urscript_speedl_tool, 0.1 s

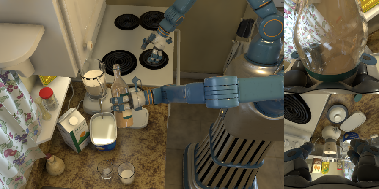R 24 920 968, -53 82 -23, 40 0 -92, 79, tips 0 -52 116, 15 50 117, -15 50 117. L -113 860 623, -98 1 -18, -13 68 72, 38, tips 0 35 115, 15 -25 117, -15 -25 117. Camera 1190, -1 79 61, 100 1 0

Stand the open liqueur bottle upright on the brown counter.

speedl(in_tool([0.000, 0.000, 0.000, 0.00, 0.00, 0.00]), a=5) # right
rq_move(78) # right
set_thumb([0.000, 0.000, 0.000]) # right
set_index([0.000, 0.000, 0.000]) # right
set_middle([0.000, 0.000, 0.000]) # right
speedl(in_tool([-0.126, 0.078, -0.045, -0.27, 0.18, -0.56]), a=5) # left
rq_move(204) # left
set_thumb([0.000, 0.000, 0.000]) # left
set_index([0.000, 0.000, 0.000]) # left
set_middle([0.000, 0.000, 0.000]) # left
